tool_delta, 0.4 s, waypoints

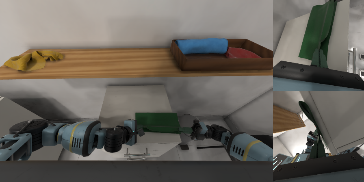R 256 554 183, -100 1 8, -1 97 -24, 2. L 22 546 196, 54 70 48, 0 57 -82, 2. Base. Head 0 49. Camera 1324, 0 75 66, 100 0 0

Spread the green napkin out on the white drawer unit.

R500493499500500501522 L501496497499500500534 B500500500 E500499
